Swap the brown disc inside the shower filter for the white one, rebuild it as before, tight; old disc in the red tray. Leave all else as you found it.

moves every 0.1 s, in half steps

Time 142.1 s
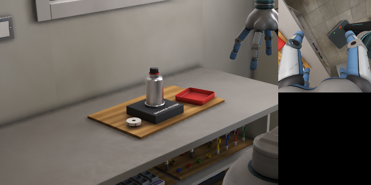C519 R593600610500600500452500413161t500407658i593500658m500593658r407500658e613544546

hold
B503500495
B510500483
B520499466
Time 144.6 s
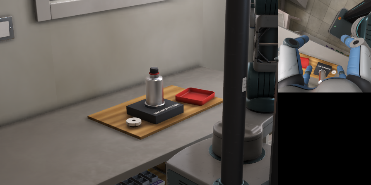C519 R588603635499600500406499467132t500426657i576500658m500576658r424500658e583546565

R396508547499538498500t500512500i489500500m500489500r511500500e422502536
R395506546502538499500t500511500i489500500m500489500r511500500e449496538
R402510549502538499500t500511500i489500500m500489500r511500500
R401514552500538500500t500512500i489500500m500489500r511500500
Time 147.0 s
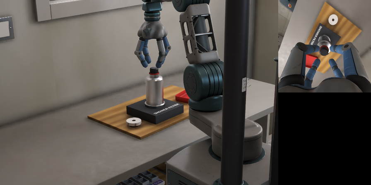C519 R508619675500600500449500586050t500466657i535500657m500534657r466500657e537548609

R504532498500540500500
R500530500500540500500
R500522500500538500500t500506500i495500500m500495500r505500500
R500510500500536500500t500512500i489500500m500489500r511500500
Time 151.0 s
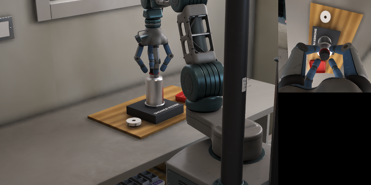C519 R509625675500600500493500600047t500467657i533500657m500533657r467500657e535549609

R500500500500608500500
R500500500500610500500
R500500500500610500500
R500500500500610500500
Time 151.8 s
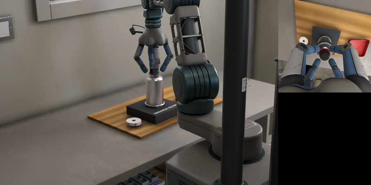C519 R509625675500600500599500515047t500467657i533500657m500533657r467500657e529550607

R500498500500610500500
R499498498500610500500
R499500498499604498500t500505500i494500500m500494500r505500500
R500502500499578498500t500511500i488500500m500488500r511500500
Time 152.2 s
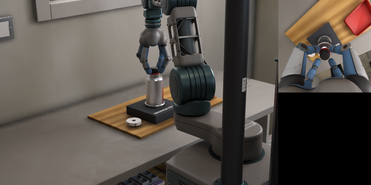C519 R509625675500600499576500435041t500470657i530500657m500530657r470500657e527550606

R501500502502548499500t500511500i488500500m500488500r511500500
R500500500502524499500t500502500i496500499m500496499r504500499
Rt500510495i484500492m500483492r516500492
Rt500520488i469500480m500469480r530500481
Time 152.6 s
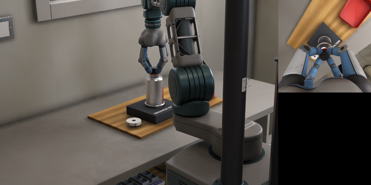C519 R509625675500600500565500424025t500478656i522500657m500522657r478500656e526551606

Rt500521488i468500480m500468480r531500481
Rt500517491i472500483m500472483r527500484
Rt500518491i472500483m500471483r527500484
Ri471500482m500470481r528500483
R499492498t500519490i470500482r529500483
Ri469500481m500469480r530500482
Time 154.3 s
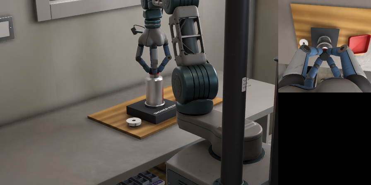C519 R509625675500600500599500514024t500479656i522500656m500521656r479500656e529550606

R499494498500390500500t500512494m501478488
R497494499500390500500i479500489r520500490
R497492499498390501500m501479488r519500490
R499494498498390501500i480500489
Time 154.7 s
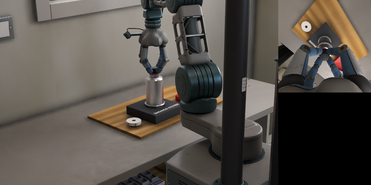C519 R509625675500600500559500580024t500478656i521500656m500522656r478500656e531549607

R499494498500390500500m501479489e521498508
R499492498500390500500m501479489
R499494498500390500500t500511495m501479489
R499494498500390500500
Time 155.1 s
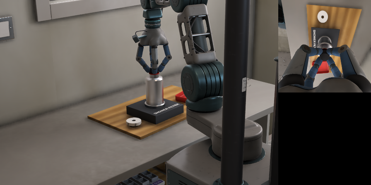C519 R509625675500600500484500599024t500478656i521500656m500521657r478500656e535549609

R499494498500388500500
R499494498498388501500
R499494498498390501500
R499494498500390500500
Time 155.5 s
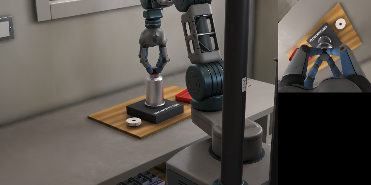C519 R509625675500600500418500557024t500478656i521500656m500521656r478500656e538549610

R499494498500390500500
R499494498500390500500
R499494498500390500500
R499494498500390500500
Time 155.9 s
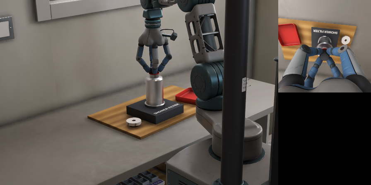C519 R509625675500600500402500482024t500478656i522500656m500521656r478500656e541549611

R499494498500390500500
R500494500500390500500
R500494500500390500500
R499494498500390500500
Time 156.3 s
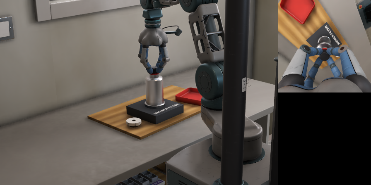C519 R509625675500600500436500423024t500478656i522500656m500521656r478500656e543550613

R499494498501390502500
R499494498501406502500t500506497i490500495m501490495r510500495
R499494498500436500500t500501500i499500500m500501500r499500500
R499494498500490500500t500498500i502500500m500502500r498500500
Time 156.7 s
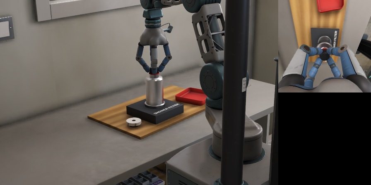C519 R509625675500600500502500400025t500478656i522500656m500522657r478500656e545550614

R499494498500552500500t500496500i504500500m500504500r496500500
R500496500500594500500t500492500i507500500m500508500r493500500
R500500500500610500500t500491500i508500499m500509500r492500500
R500502500500610500500t500495501i506500500m500506500r494500501
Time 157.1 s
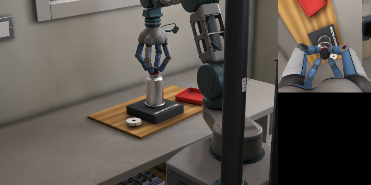C519 R508624675500600500454500411042t500469657i530500657m500530657r471500657e544549613

R502500499500610500500
R500500500500610500500i501500501
R500500500500610500500
R500500500500610500500
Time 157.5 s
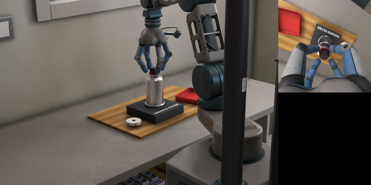C519 R508624675500600500408500461046t500468658i533500657m500532657r468500657e541549611

R500500500500610500500
R500500500498610501500
R500500500498610501500
R500500500500610500500
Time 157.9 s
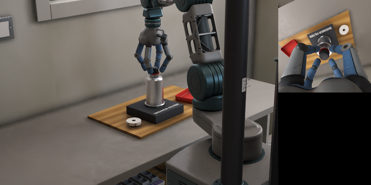C519 R509624675500600500412500548046t500468658i533500658m500533657r468500657e539549610

R500500500500610500500
R500500500500610500500
R500500500500610500500
R500500500500610500500
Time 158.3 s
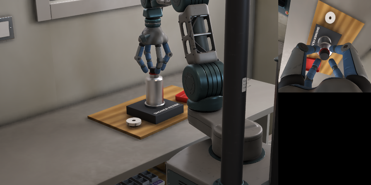C519 R509624675500600500464500593046t500468658i533500658m500533657r468500657e535549609

R500500500500610500500
R500500500500610500500
R500500500500610500500
R500498500500610500500
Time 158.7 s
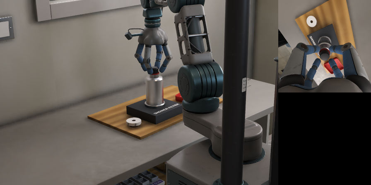C519 R509624675500600500550500587046t500468658i533500658m500533657r468500657e532549608

R500498500500608500500
R500500500500608500500
R500500500500610500500
R500500500500610500500
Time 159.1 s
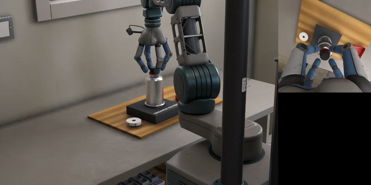C519 R509624675500600500597500525046t500468658i533500658m500533657r468500657e530550607

R500500500500610500500
R500500500500610500500
R500500500500610500500
R500500500500594500500t500512500i488500500m500489501r512500500
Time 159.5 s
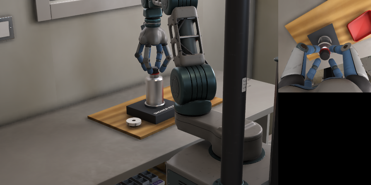C519 R509624675500600500586500449046t500468658i533500658m500533657r468500657e527550606

R500500500500564500500
R500500500500534500500t500511500i488500500m500488500r511500500
Rt500503500m500494500
Rt500504498i494500497m500494497r506500497
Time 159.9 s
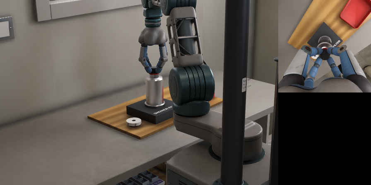C519 R509624675500600500566500425027t500478659i524500659m500524659r477500659e527551606

R500500500500500500500t500510494i485500492m500485492r514500492
Rt500515492i477500487m500478487r522500488
Rt500515492i477500487m500477487r522500488
R499498498502494499500
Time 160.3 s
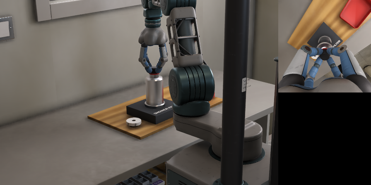C519 R509625675500600500566500425025t500479657i522500658m500522657r479500657e527551606

R499498498500456500500
R500496500500416500500m500478488
R500496500500394500500
R500496500500390500500
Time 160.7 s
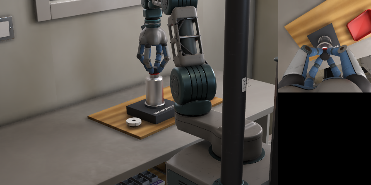C519 R509625675500600500590500456025t500479657i522500657m500522657r479500657e528550606

R500498500500390500500
R500498500500390500500
R500496500501388502500
R500496500501388502500
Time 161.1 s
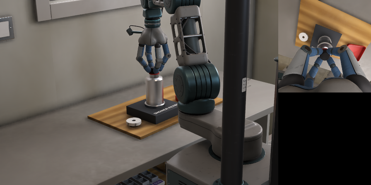C519 R509625675501600500594499533024t500479657i522500657m500523657r479500657e530549607

R500496500500390500500
R498496501500390500500
R498496501500390500500
R498496501500390500500
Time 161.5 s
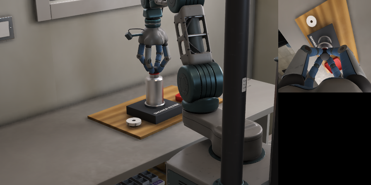C519 R509624675500600500533500594025t500479657i522500657m500522657r479500657e533549608

R498496501500390500500
R498496501498390501500
R498496501498388501500
R498498501500388500500
